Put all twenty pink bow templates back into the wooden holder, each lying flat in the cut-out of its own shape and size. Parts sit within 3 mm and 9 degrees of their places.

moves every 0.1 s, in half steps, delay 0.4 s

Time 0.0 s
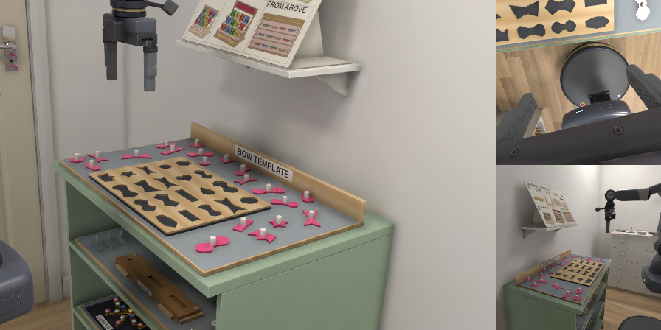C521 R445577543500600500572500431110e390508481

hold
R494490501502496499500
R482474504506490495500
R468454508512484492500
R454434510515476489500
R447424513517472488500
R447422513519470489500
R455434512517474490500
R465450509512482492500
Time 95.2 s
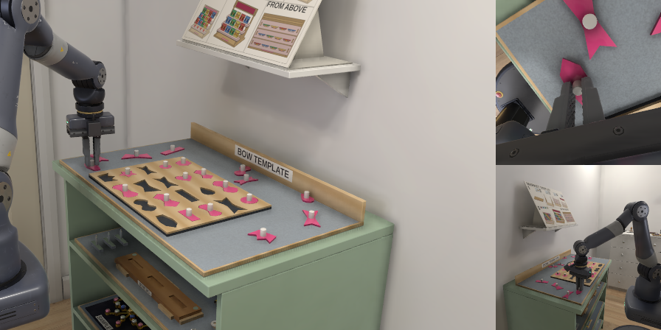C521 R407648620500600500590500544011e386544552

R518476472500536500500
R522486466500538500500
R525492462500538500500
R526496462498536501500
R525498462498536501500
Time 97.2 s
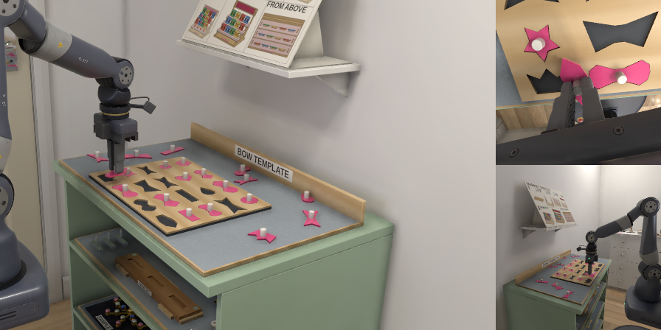C521 R430640586500600500565500424011e386537530

R524500465499536498500
R525500464497538499500
R525500462500536500500
R525500462500536500500
R524498465500536500500
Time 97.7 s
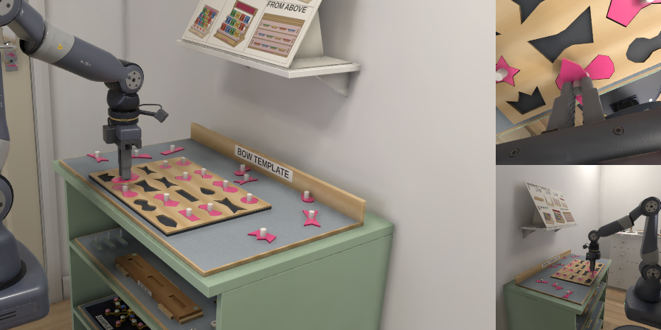C521 R436640577500600500538500407011e385537526

R524498465500536500500
R525500464500538500500
R525500464500536500500
R525498464500536500500
R525498464499536498500
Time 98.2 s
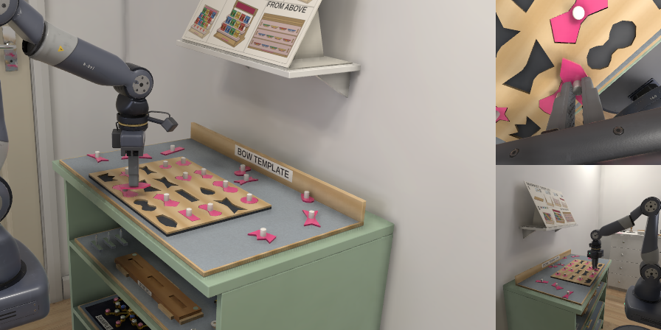C521 R444640566500600500500500400011e386537524

R525500462497536499500
R523500463498536501500
R525500464500538500500
R525500464500538500500
R525500462500536500500
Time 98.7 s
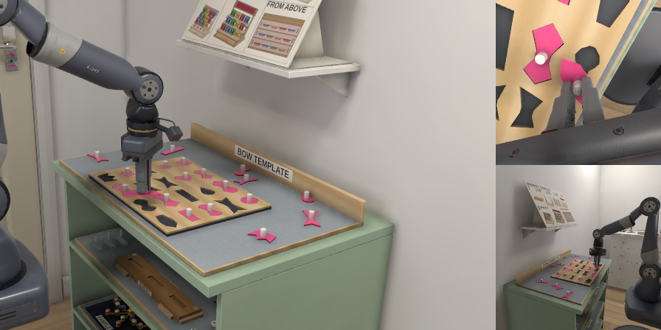C521 R451640557500600500466500406011e387537523

R525500462500536500500
R524498465499536498500
R524498465499538498500
R523502468500536500500
R521506469500536500500
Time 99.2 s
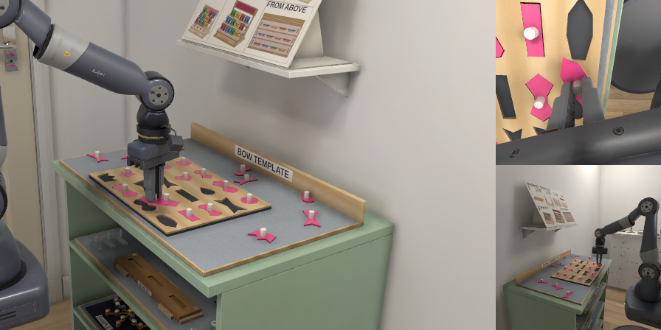C521 R458640547500600500435500424011e390537522

R517510475500532500500
R511514482500526500500
R508516490500518500500
R504514494500512500500
R501508497
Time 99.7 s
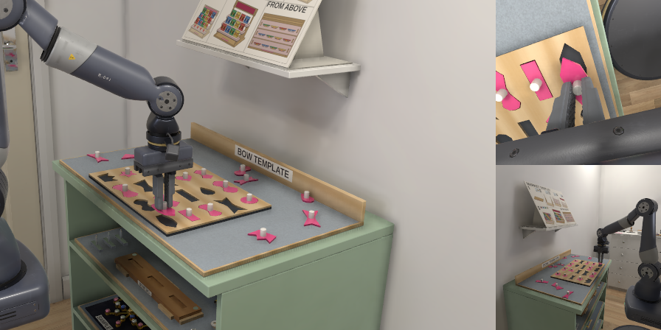C521 R463641539500600500415500447011e394538521

hold
hold
hold
hold
R498500501
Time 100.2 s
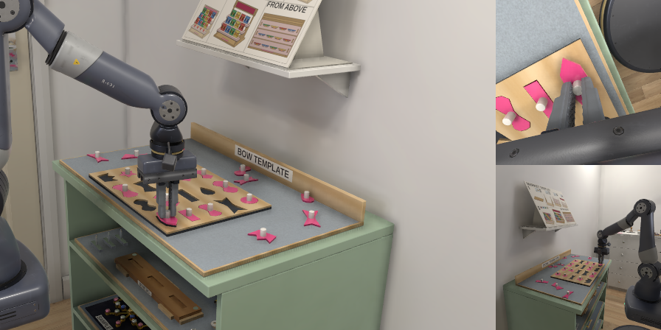C521 R464644538500600500410500456011e396538521

hold
R500500500
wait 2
R499506503
R500510504500502500500
R501508506
R500504504
R498502501
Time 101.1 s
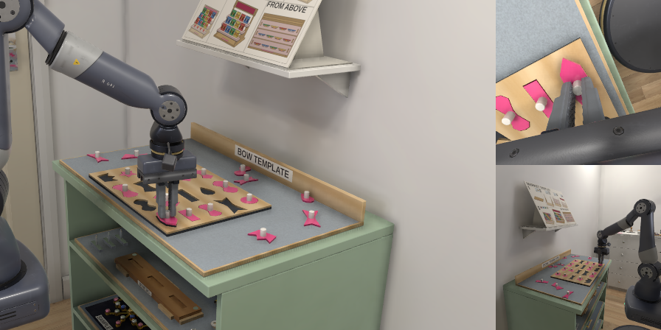C521 R464644538500600500410500456011e396538522

R496502500
R497502499
R501502497
R501506497
R500508500
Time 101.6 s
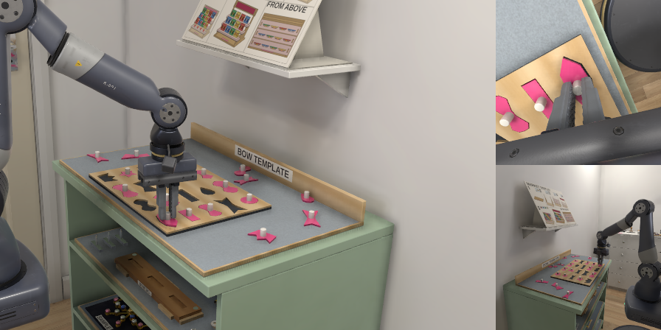C521 R464645539500600500410500457011e397538522

hold
R500502500
hold
hold
R500502500500500500511
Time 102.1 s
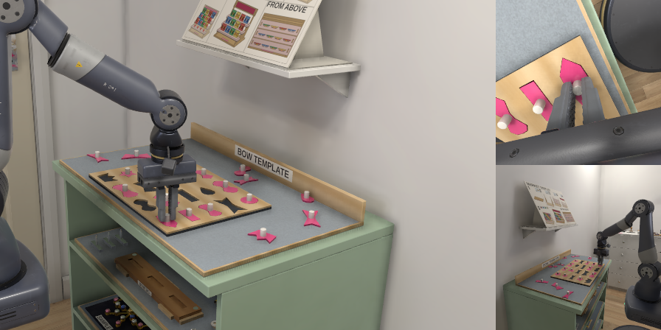C521 R464646539500600500410500457011e398539522

hold
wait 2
R500492500500500500504
R500482500
R500476500500500500504
R499474498
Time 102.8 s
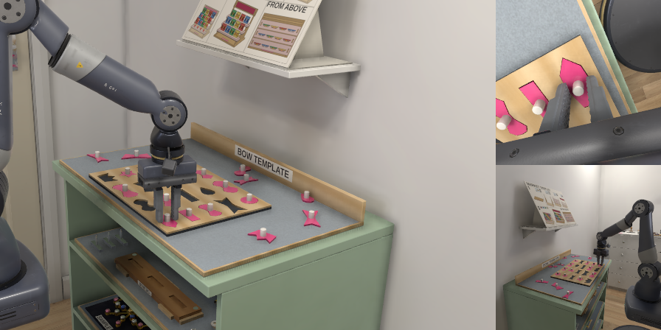C521 R464647539500600500410500457022e398539522

R512480497
R532490492
R558498487
R584498482500498500500
R600500479
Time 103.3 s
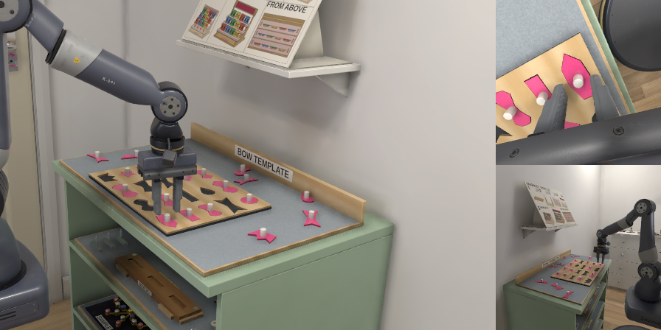C521 R466641539500600500410500457030e396538522

R602500478
R599500477
R597500478
R589500479
R578500484501498497500
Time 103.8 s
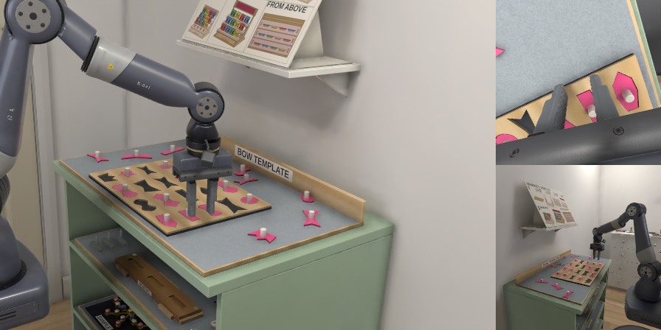C521 R487641534499600500410499456030e413544523

R562502487
R544504491
R525506493
R511506495
R502504499
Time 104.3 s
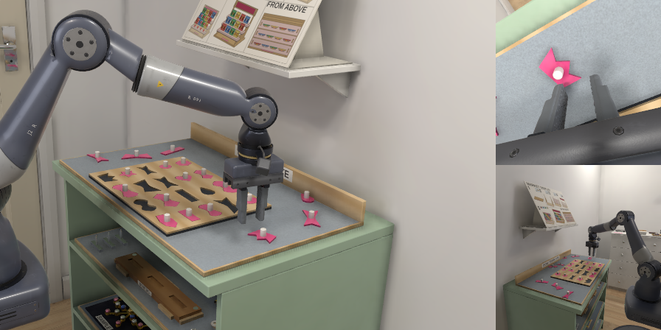C521 R510641529500600500411500455030e431555522

hold
hold
hold
R499512503500500500496
R498524505500500500490
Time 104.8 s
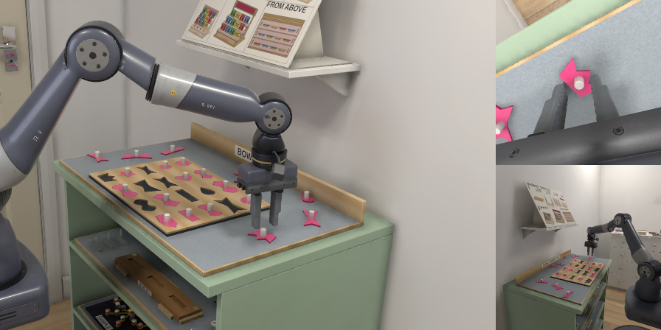C521 R514643529500600500411500455030e434557522

R497524503
R498516501
R497508499
R497502499
hold
R500498500500500500487
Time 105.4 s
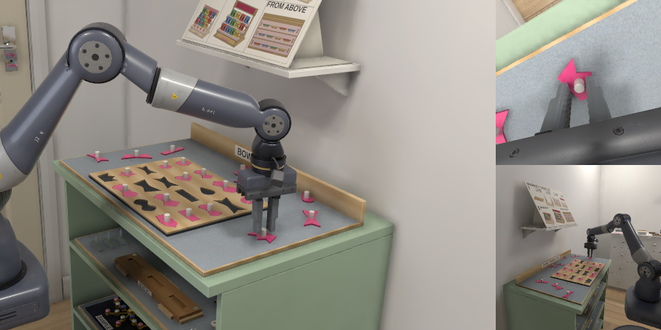C521 R514647529500600500411500455020e436558522

hold
hold
hold
R497498499
R497486499500496500500
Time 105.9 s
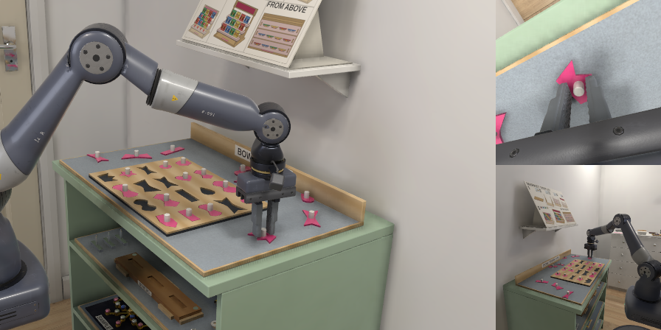C521 R514648529500600500411500455012e436559522

R495472502500490500500
R486466508500478500500
R476468515500468500500
R467476524500464500500
R459484530500462500500
R454492530500462500500
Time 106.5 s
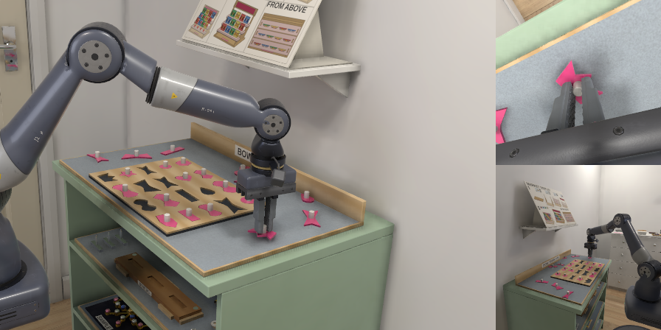C521 R513644530500600500413500450011e434557522

R454496530500464500500
R455498531500464500500
R453498532500464500500
R453500532500462500500
R455500531500462500500
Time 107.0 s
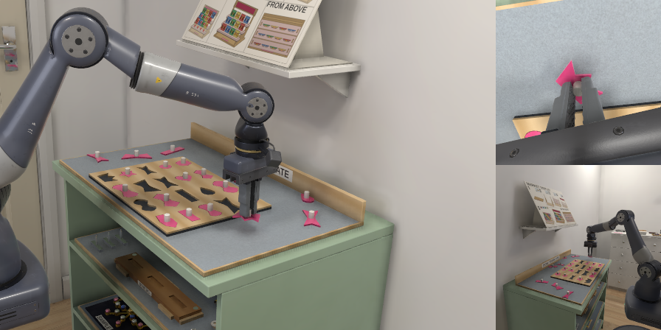C521 R503640537500600500436500423011e425550525

R457498531500464500500
R455498531501464502500
R454498530501464502500
R454500530500464500500
R455500531500462500500
